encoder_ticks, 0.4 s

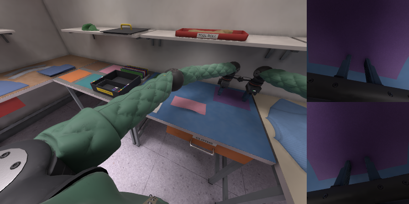R joints 91 39 -98 67 93 -82 -58, 982 -354 773, 0 0 -100, 100 -8 0, 35. L joints 86 -7 -90 37 87 -87 -50, 995 -185 773, 0 0 -100, -100 7 0, 33. Torso joints 505. Base. Camera 141 30 1273, 69 31 -65, 41 -91 -1
3078,2486,928,2808,3109,1113,1393,35,3026,1967,1028,2469,3032,1060,1480,33,505,0,0,2048

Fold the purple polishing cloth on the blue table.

3076,2486,928,2806,3109,1115,1391,32,3024,1965,1027,2464,3032,1061,1477,33,504,0,0,2048
